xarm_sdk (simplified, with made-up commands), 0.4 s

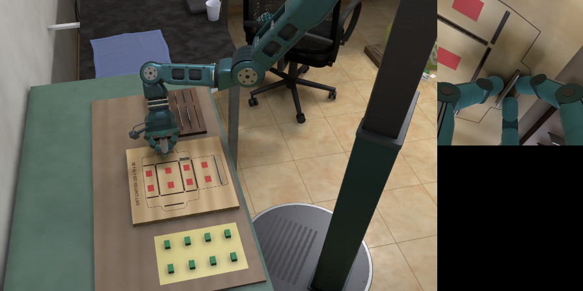R 450 218 39, 0 0 -100, 63 -77 0, 17, tips 0 -18 151, 14 8 151, -14 8 151. Base. Camera -134 980 1016, 33 -62 -71, -89 -46 0
arm.set_servo_cartesian([450.1, 218.3, 39.2, -180.0, -0.2, 39.4])
arm.set_gripper_position(98)
arm.move_thumb(0.0, -17.6, 151.3)
arm.move_index(13.9, 8.0, 151.4)
arm.move_middle(-14.5, 8.4, 151.3)
base.move(0.0, 0.0, 0.0)

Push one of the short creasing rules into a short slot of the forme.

arm.set_servo_cartesian([449.1, 213.2, 60.1, -180.0, 0.0, 36.2])
arm.set_gripper_position(0)
arm.move_thumb(0.0, -2.1, 145.0)
arm.move_index(-5.4, -3.2, 140.4)
arm.move_middle(4.8, -2.9, 140.6)
